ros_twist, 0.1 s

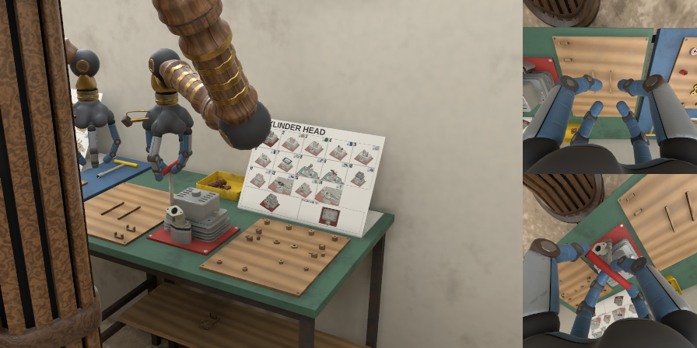R 398 254 216, -1 0 -100, 87 48 -1, 103, tips 0 -61 178, 15 -1 178, 0 61 178, -13 0 178. L 309 525 189, 0 0 -100, -91 42 0, 46, tips 0 33 179, 33 0 179, 0 -33 179, -33 0 179. Base. Camera -441 -1088 807, 61 70 -36, 75 -66 0

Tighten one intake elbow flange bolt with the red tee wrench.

right_twist: {linear: {x: 0.000, y: 0.000, z: 0.000}, angular: {x: 0.01, y: 0.01, z: -1.94}}
right_gripper: {position: 0.088}
right_thumb: {thumb_x: 0.000, thumb_y: 0.000, thumb_z: 0.000}
right_index: {index_x: 0.000, index_y: 0.000, index_z: 0.000}
right_middle: {middle_x: 0.000, middle_y: 0.000, middle_z: 0.000}
right_ring: {ring_x: 0.000, ring_y: 0.000, ring_z: 0.000}
left_twist: {linear: {x: 0.000, y: 0.000, z: 0.000}, angular: {x: 0.00, y: 0.00, z: 0.00}}
left_gripper: {position: 0.046}
left_thumb: {thumb_x: 0.000, thumb_y: 0.000, thumb_z: 0.000}
left_index: {index_x: 0.000, index_y: 0.000, index_z: 0.000}
left_middle: {middle_x: 0.000, middle_y: 0.000, middle_z: 0.000}
left_ring: {ring_x: 0.000, ring_y: 0.000, ring_z: 0.000}
cmd_vel: {linear: {x: 0.000, y: 0.000}, angular: {z: 0.00}}
